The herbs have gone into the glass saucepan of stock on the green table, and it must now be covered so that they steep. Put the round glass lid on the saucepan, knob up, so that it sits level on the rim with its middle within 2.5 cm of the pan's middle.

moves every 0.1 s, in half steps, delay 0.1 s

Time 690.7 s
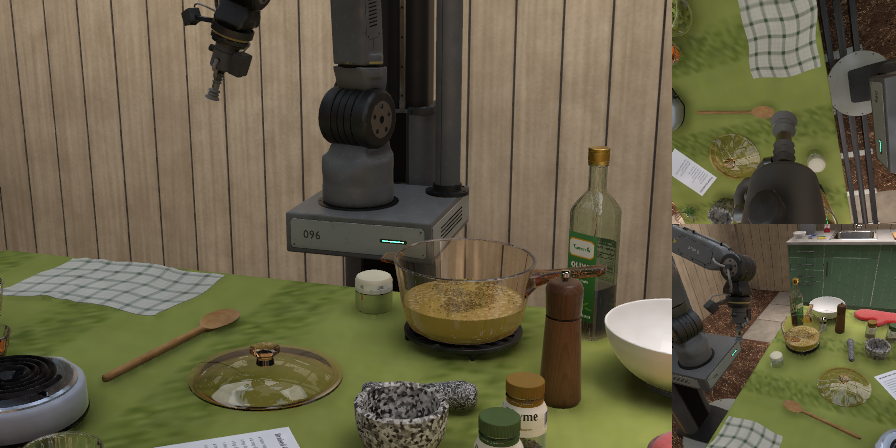C516 R447560649466593513538501593040e508498717

hold
R502504492498500505500
R506508478498498513500
R513516457494498519500
R518528433487496523500
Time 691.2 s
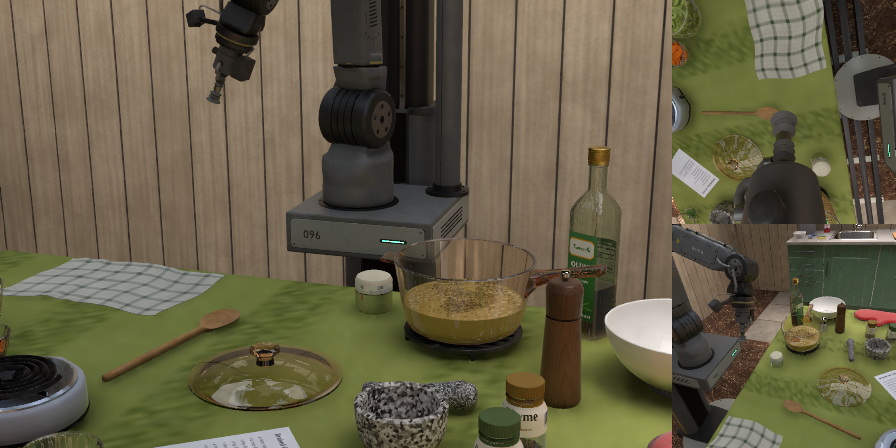C516 R448561646460591511537504593040e508498716

R523536417484494525500
R527540408479494525500
R527544408474492523500
R525546409471490523500
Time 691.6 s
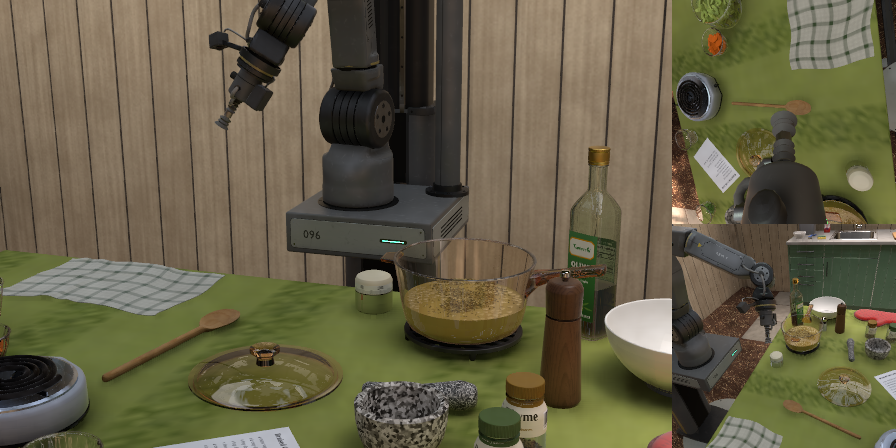C516 R454570627444582498531523592040e504498708

R525548409468490517500
R527550408466490509500
R527552412468488499500
R525554413470488491500
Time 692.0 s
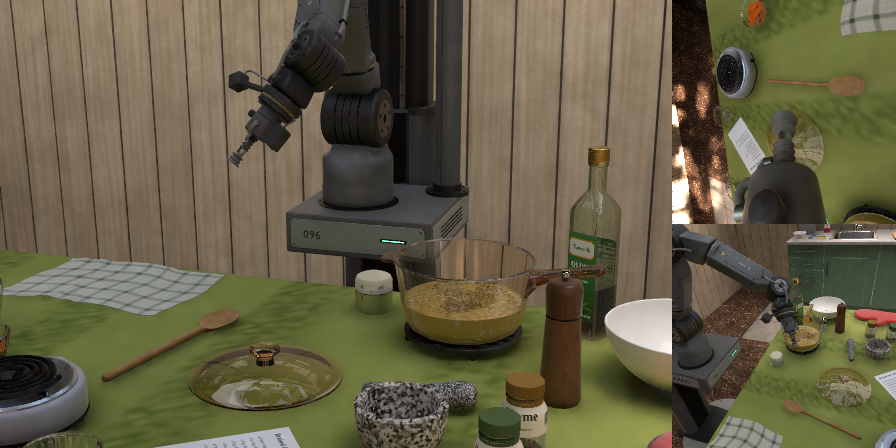C516 R460581607437573475521547586040e501501696

R522556415474488482500
R522560415483488473500
R521564418489488467500
R520566420494490464500
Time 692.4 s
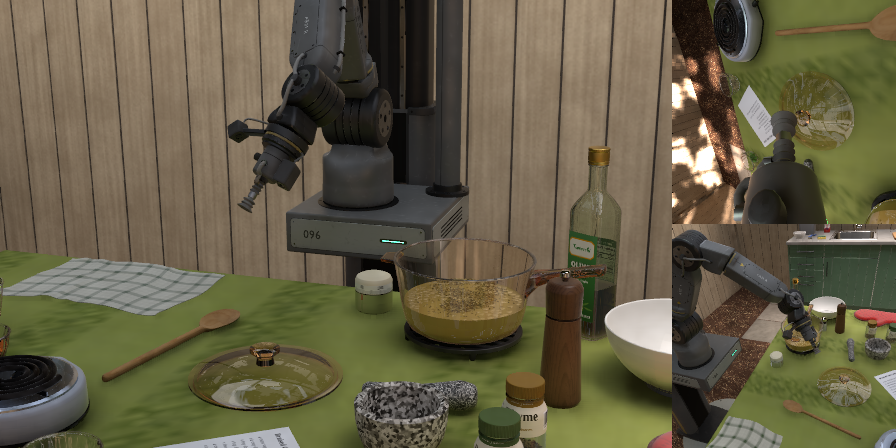C516 R465594588452577458522557579040e496507683

R518568424501492465500
R516572430506492465500
R513568440510494467500
R511560453511494471500
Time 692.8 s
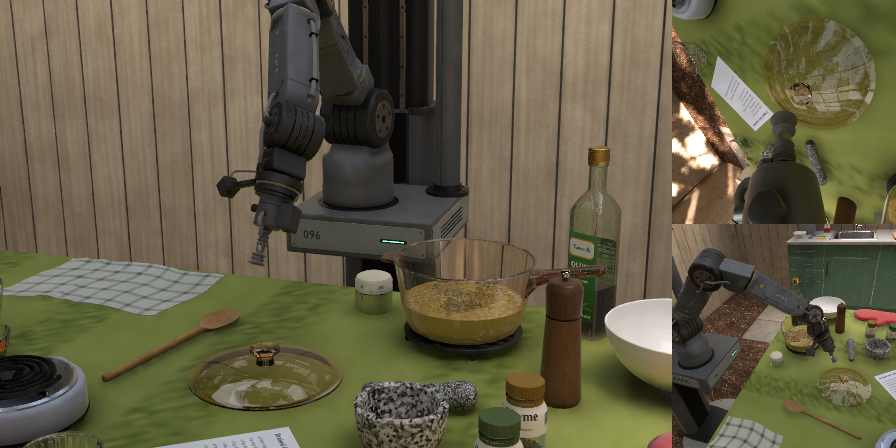C516 R470609571476588458532548582040e485520669

R508548468512496475500
R504532482511498483500
R501516490509498491500
hold
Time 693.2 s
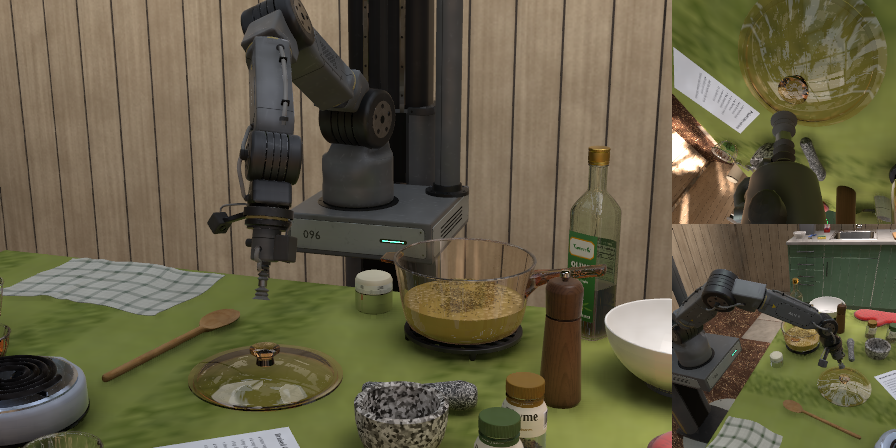C516 R471618565491594466536535586040e475533661

hold
R500500500500500500460
R500510496505500497500
R501520490513500495500
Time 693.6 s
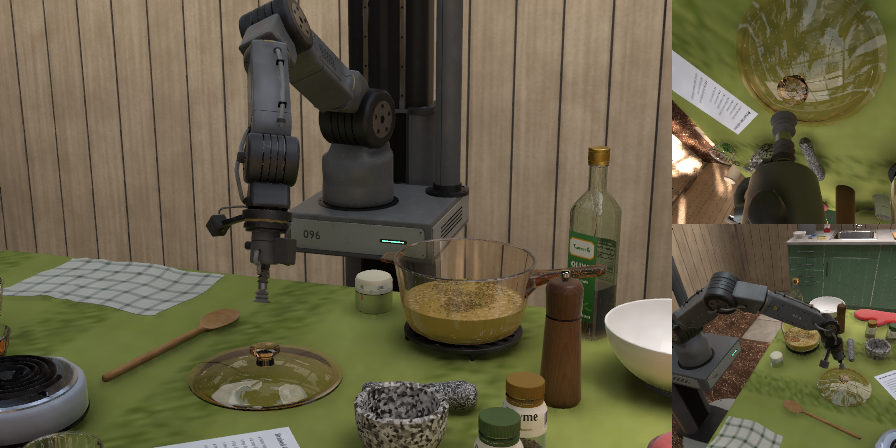C516 R471619565492594468536533587040e474535660

R504530486520500496500
R504534486527500495500
R501534490528500494500
R502532495528500494500
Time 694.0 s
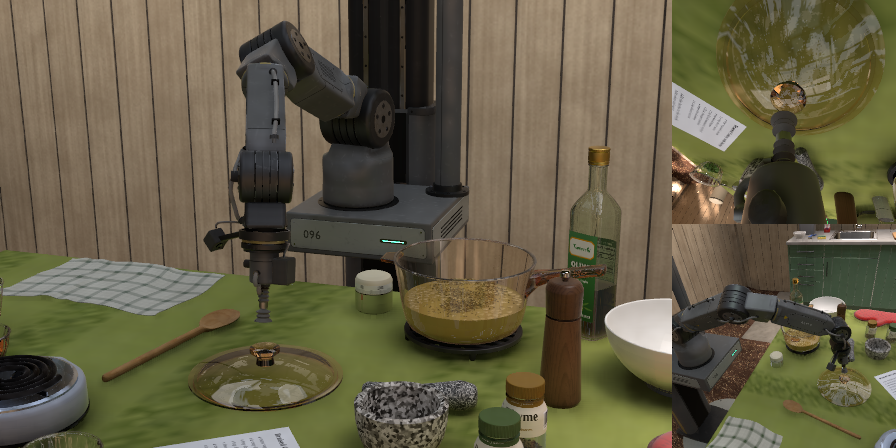C516 R472626562497599484537516591000e474545653

R501528497523500496500
R500524500517500498500
R500518500508500498500
R500514500
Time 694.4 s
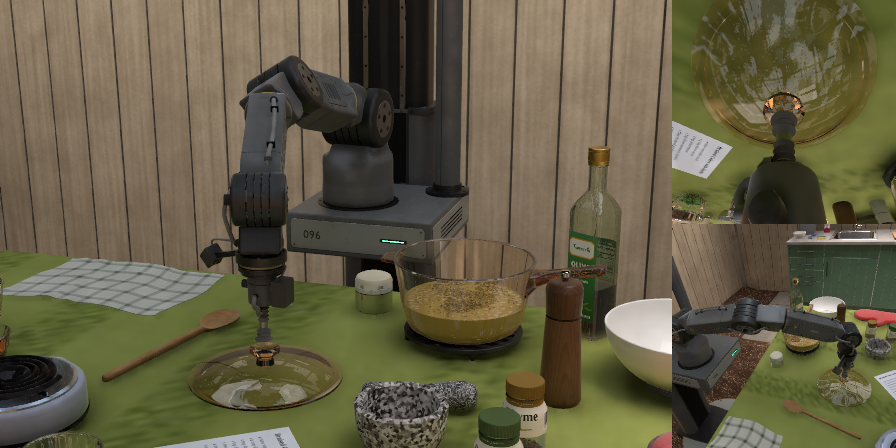C516 R472631561500600500538500593000e478559646

R500510500
R500506500
hold
R500502500
hold
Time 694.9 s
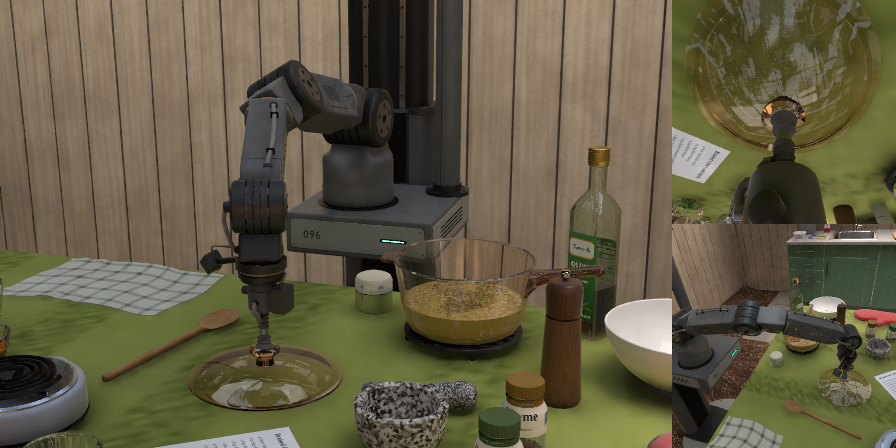C516 R472633561500600500538500593000e478560645

hold
R500484500
R500462500
R503430501
R506406503
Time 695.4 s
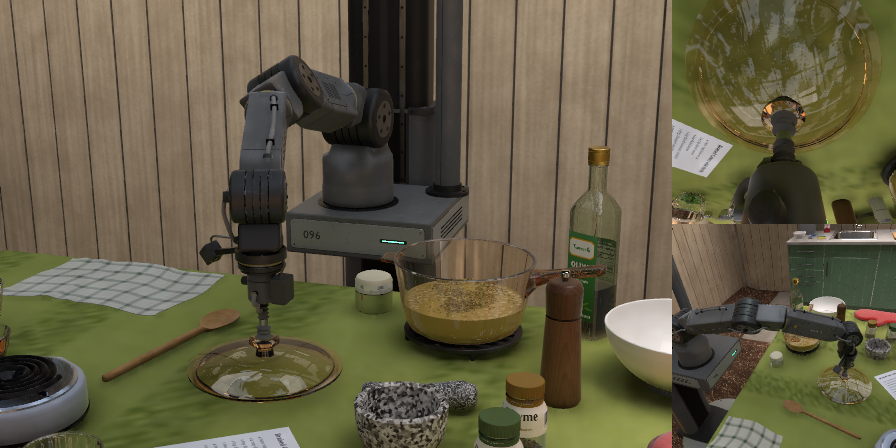C516 R472628562500600500538500593000e478558646

R515394506
R526394511e506448519
R544404522
R559416529
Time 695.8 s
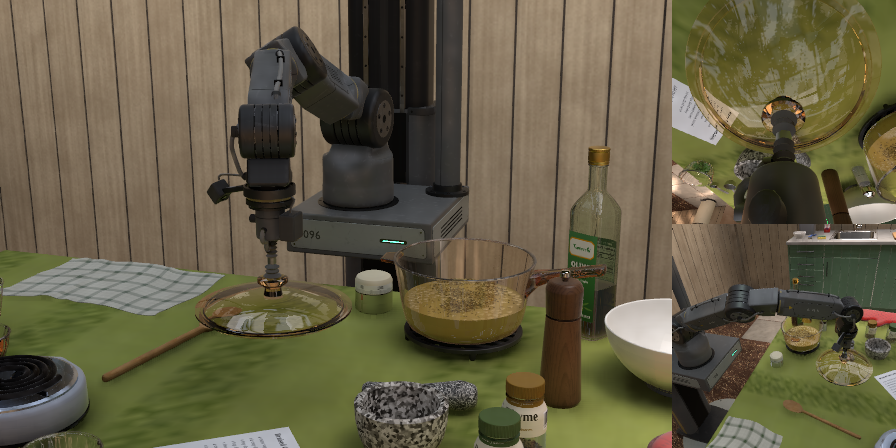C516 R478603564500600500538500593000e480544651

R574430535
R586446540
R592460543
R596472546
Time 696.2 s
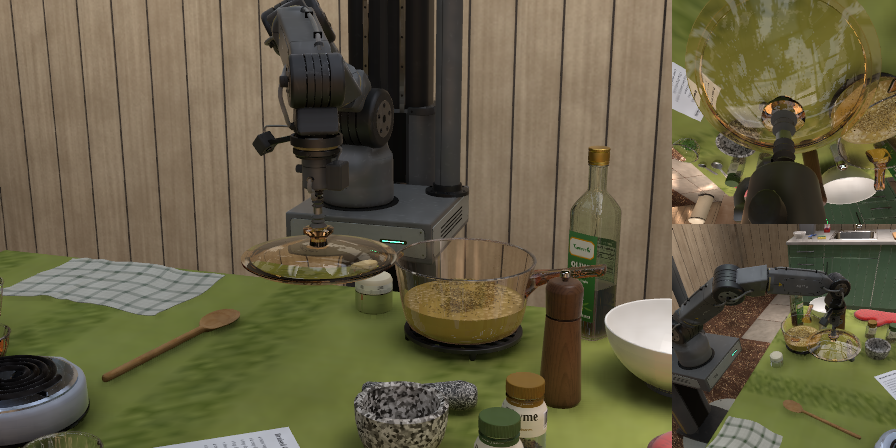C516 R494592572500600500538501593000e484532657

R597482545
R598488547
R597496547
R597504547
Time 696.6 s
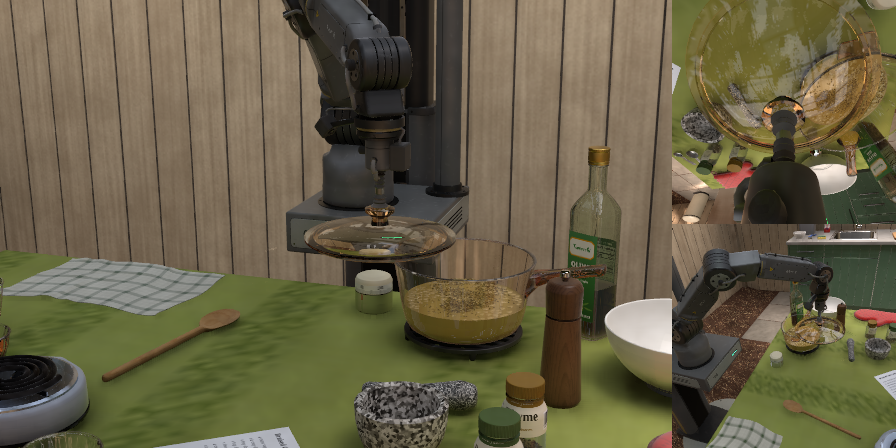C516 R516589582500600500538500593000e490522663

R596510546
R592514543
R580518538
R565520531e516502496
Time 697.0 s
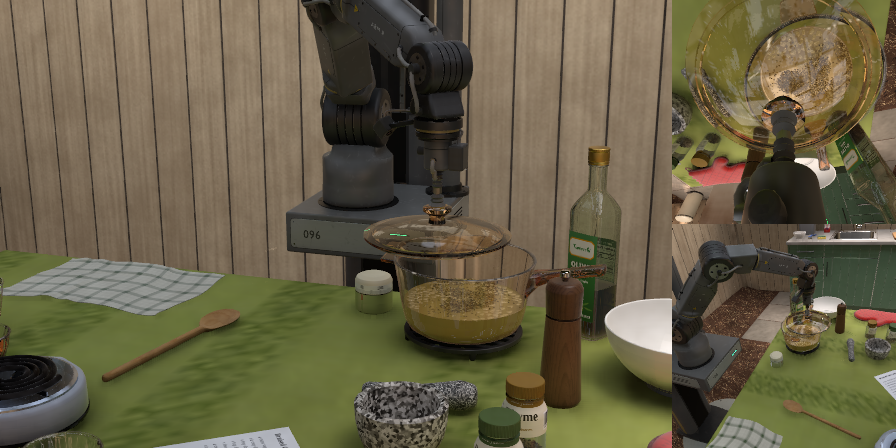C516 R537592592500600500538500593000e498518667

R544516522e511504494
R526512513
R513504507
hold
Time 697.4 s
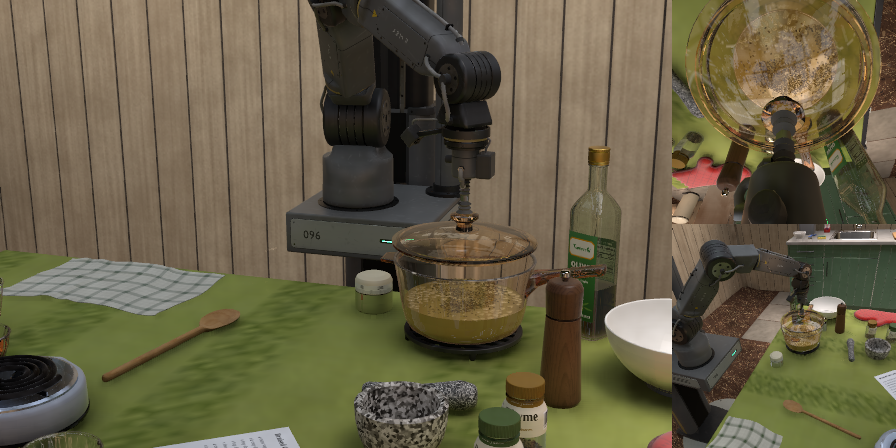C516 R545596596500600500538500593000e501518666

hold
hold
R501506502
R502514504
R499518503
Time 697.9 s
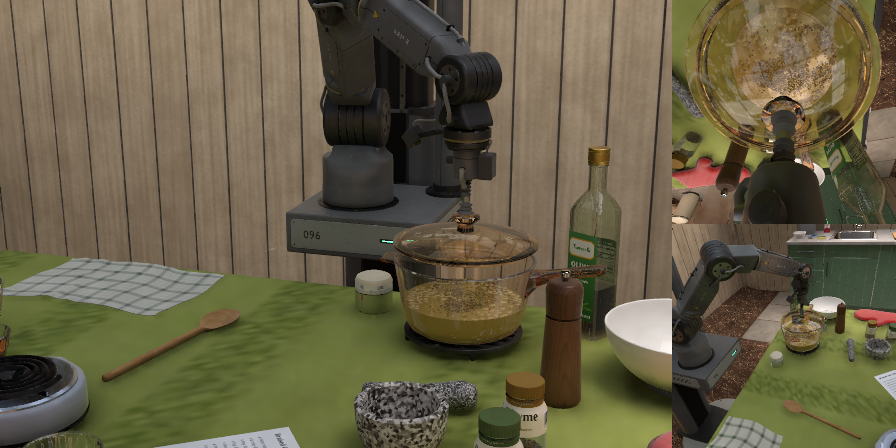C516 R545597596500600500538500593000e501518666

R499518503
R500516500
R500512500
R500506500
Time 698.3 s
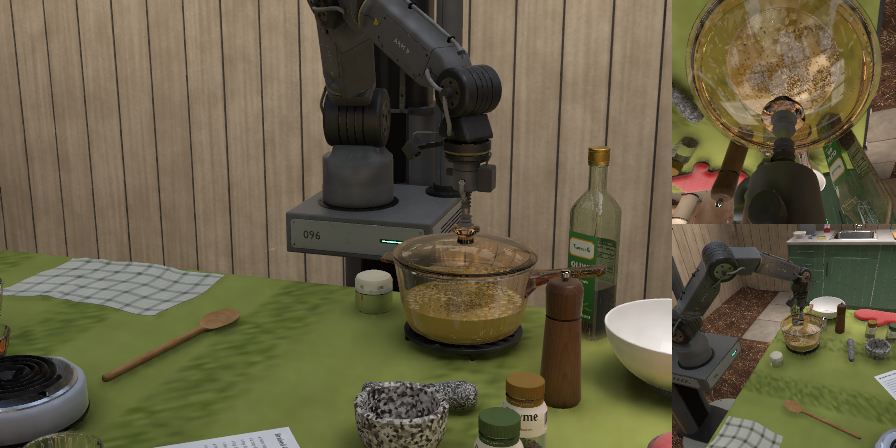C516 R546602597500600500538500593000e501519664

R500502500
R500502500
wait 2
R500504500500500500530
hold
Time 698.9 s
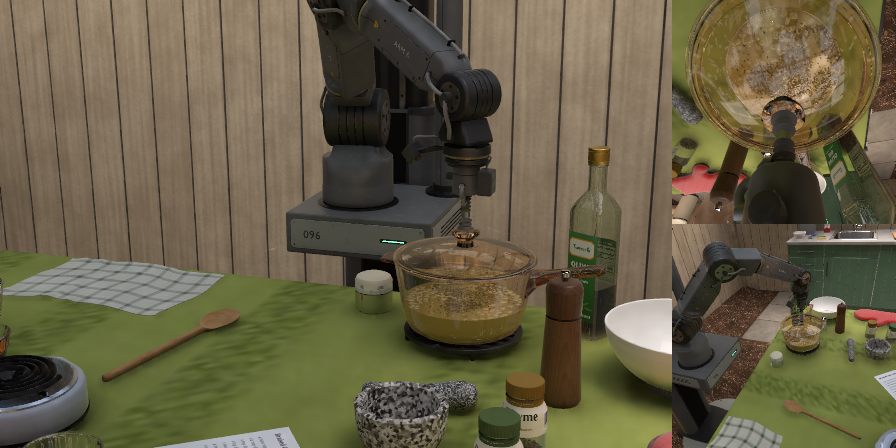C516 R546603597500600500538500593000e501520664

hold
hold
hold
hold
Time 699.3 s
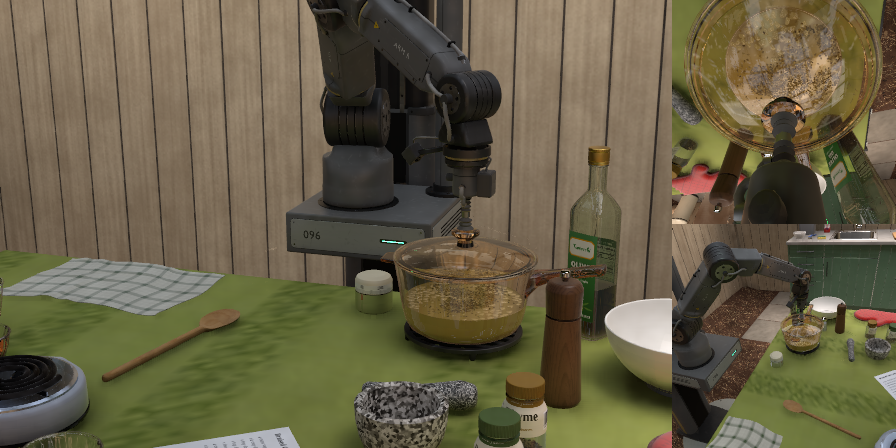C516 R546603597500600500538500593040e501520664

R500498500
R500492500
R500482500497500499500
R499472503491500496500
R498464505481500494500
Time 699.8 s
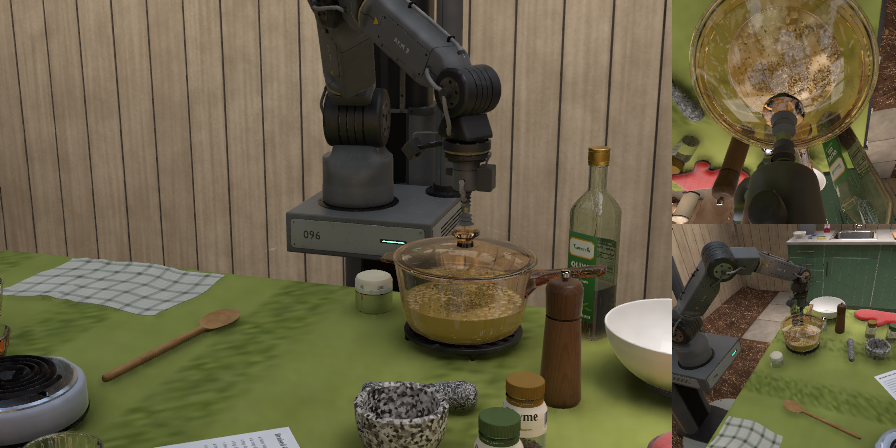C516 R546600597501600498538502593040e501519665

R498452508474500494500
R498444513470500491500
R495442516469500489500
R494442522469500489500
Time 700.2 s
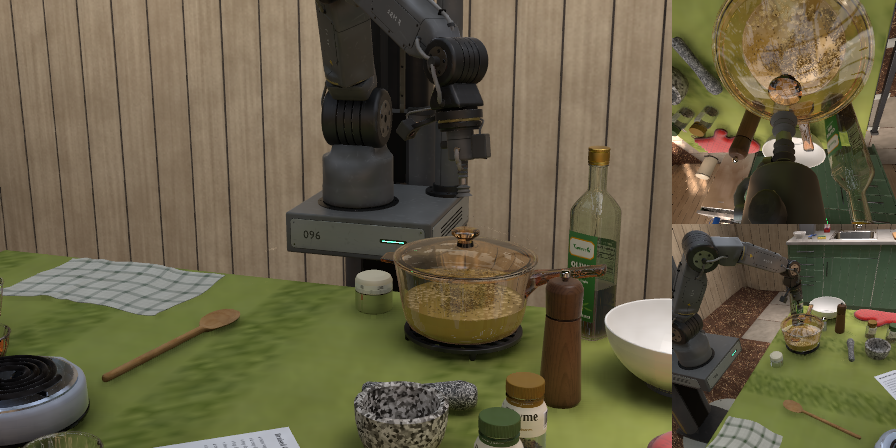C516 R545589599507597477538518591040e500510677

R493446524469500489500
R492454527467500490500
R493464524468500492500
R495472523470500491500
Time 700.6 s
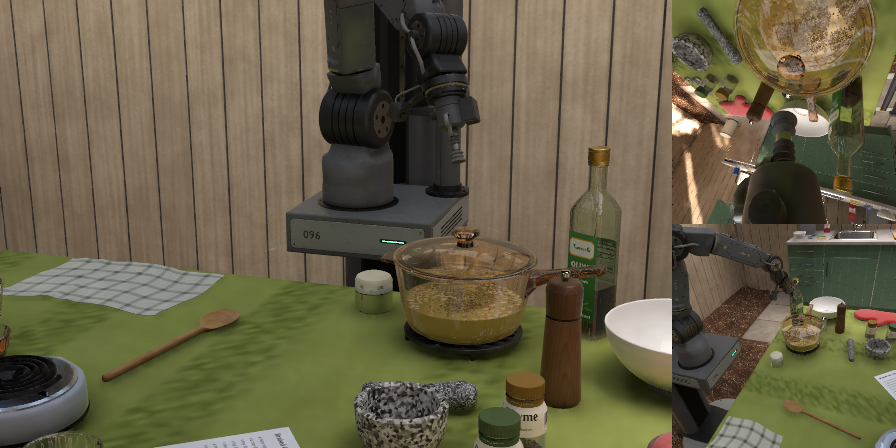C516 R543578604514588454540537584040e504501698

R496478518469498489500
R496484514473500492500
R496490509478500494500
R497494504486500496500
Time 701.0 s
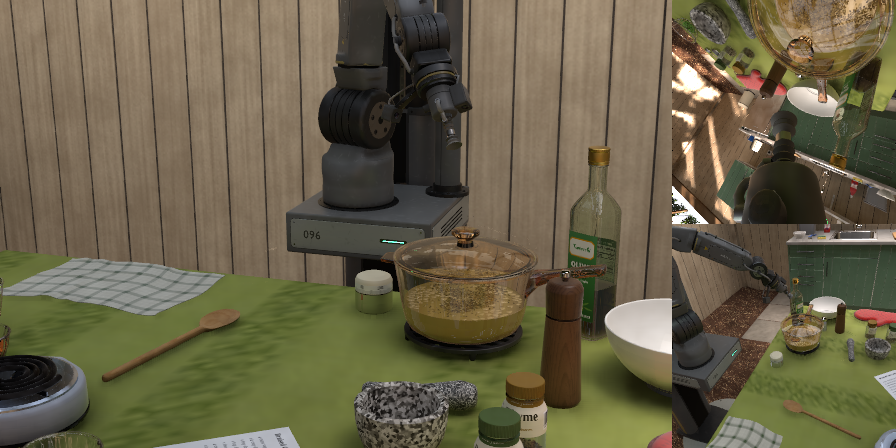C516 R542574608519575436543552574040e514498715

hold
R500500500
hold
hold
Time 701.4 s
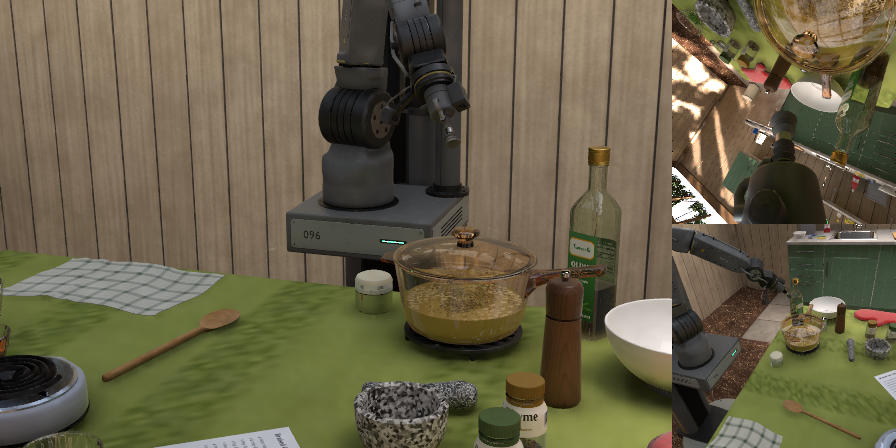C516 R542573609520572433544554572040e516498718

hold
hold
hold
hold
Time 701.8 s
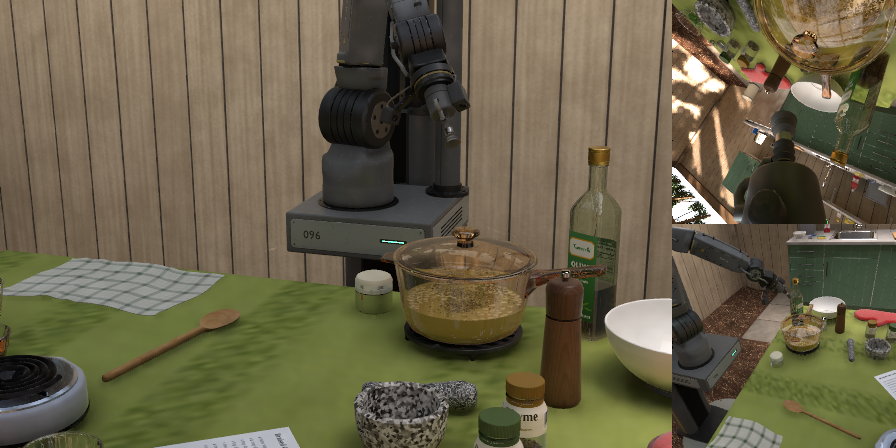C516 R542573609520572434544554572040e516498718

hold
hold
hold
hold
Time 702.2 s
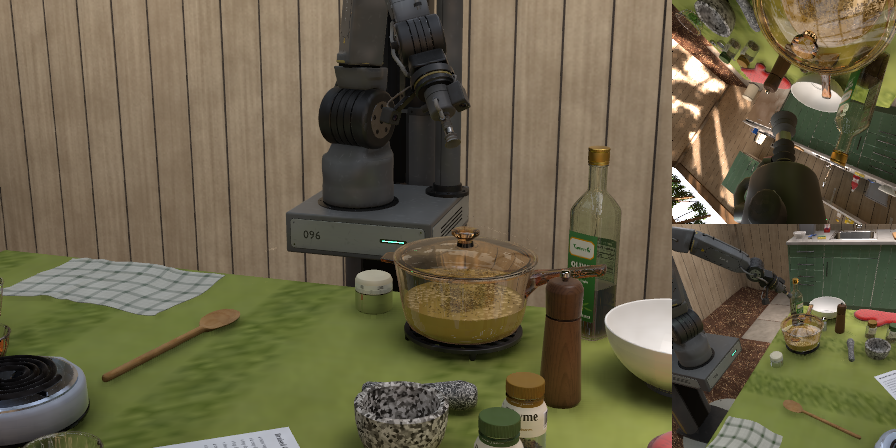C516 R542573609520572434544554572040e516498718

done
